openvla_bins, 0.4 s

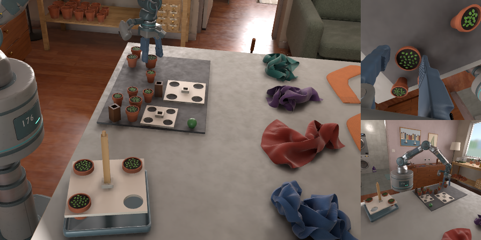R -148 -262 1718, -11 85 52, -72 29 -63, 66. Base. Camera 1679, 5 -82 -57

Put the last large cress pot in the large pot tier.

128 128 128 128 128 128 121 128 128 128
